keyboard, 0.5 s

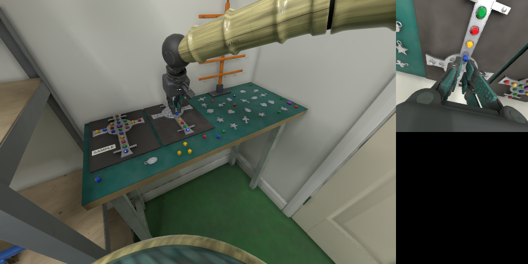R -95 315 537, -16 94 30, -88 0 -48, 11. Camera 369, 0 64 77, 100 0 0

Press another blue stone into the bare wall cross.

> f12 w1 x11
